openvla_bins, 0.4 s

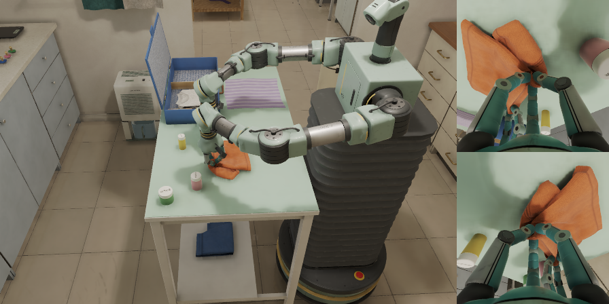R -63 -50 1509, 9 82 56, 52 44 -73, 6, tips 0 -4 148, 8 8 149, -14 10 145. L -57 35 1415, 8 66 75, -45 69 -56, 7, tips 0 8 147, 6 -8 148, -13 -8 146. Base. Camera 1855, -1 -75 -66

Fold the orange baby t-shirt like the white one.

116 131 131 127 125 131 0 128 128 128 128 128 128 128 128 128 115 131 130 128 127 131 0 128 128 128 128 128 128 128 128 128 128 128 128
